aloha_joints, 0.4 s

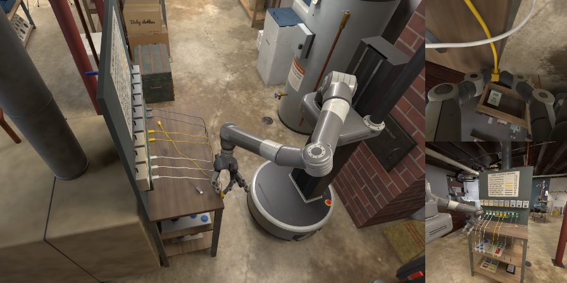R joints -52 96 -70 110 -7 -118 -25, 615 121 802, 27 55 -79, -96 7 -28, 12, tips 0 -20 176, 30 116 164, 0 15 178, -30 116 163. Torso joints 815. Base. Camera 893 680 1919, -23 -59 -77, -95 32 3
[-0.904, 1.684, -1.216, 1.914, -0.114, -2.066, -0.436, 0.08, 0.000, -0.020, 0.176, 0.030, 0.116, 0.164, 0.000, 0.015, 0.178, -0.030, 0.116, 0.163, 0.815, 0.000, 0.000, 0.000]

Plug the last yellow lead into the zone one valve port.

[-0.681, 1.630, -1.058, 1.783, -0.050, -2.245, -0.511, 0.06, 0.000, -0.019, 0.176, 0.030, 0.116, 0.164, 0.000, 0.014, 0.178, -0.030, 0.116, 0.164, 0.815, 0.000, 0.000, 0.000]
